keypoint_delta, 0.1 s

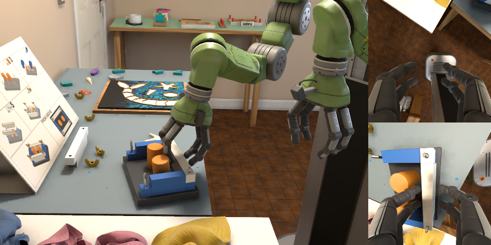R 6 443 803, -22 97 -7, 92 23 32, 34, tips 18 -25 147, 18 25 146, -18 25 146, -18 -27 146. L 280 344 694, 0 100 0, -53 0 85, 51, tips 18 34 147, 18 -34 147, -18 -34 147, -18 34 147. Base. Camera 500, 1 40 91, 100 -3 0

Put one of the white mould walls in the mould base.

R500478502506502502498499499t500500499i500501500m500501500r500497500 L500500500498500504502500496t500500500i500500500m500500500r500500500 B500500500
